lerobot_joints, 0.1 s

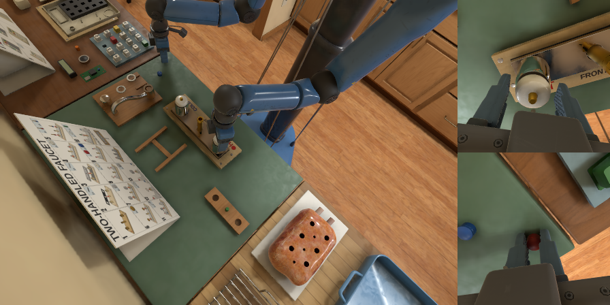R joints 37 4 90 0 -94 -7, 381 -445 895, 0 0 -100, -50 -87 0, 18. L joints -25 18 86 0 -104 -5, 500 21 977, -1 0 -100, -50 -87 0, 60. Torso joints 830. Base. Camera 806 243 1702, -37 -21 -91, -71 69 13
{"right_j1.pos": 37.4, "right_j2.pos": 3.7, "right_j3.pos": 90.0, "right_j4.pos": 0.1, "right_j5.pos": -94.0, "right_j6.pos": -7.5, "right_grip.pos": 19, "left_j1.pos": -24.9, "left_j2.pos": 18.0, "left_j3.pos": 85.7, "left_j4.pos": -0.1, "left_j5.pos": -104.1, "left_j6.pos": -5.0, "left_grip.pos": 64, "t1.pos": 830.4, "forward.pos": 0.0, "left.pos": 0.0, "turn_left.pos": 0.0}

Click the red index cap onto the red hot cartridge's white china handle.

{"right_j1.pos": 37.2, "right_j2.pos": 3.5, "right_j3.pos": 91.3, "right_j4.pos": 0.1, "right_j5.pos": -95.1, "right_j6.pos": -7.4, "right_grip.pos": 10, "left_j1.pos": -24.9, "left_j2.pos": 18.2, "left_j3.pos": 86.8, "left_j4.pos": -0.1, "left_j5.pos": -105.4, "left_j6.pos": -5.0, "left_grip.pos": 64, "t1.pos": 830.4, "forward.pos": -0.1, "left.pos": 0.1, "turn_left.pos": 0.0}
